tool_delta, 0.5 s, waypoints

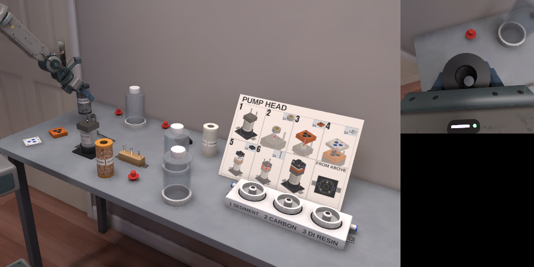R -468 571 1491, 45 76 47, 75 -3 -66, 58. Base. Camera 1497, 2 44 90, 100 -6 0

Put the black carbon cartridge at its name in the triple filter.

R606600399500500500490 B500500500
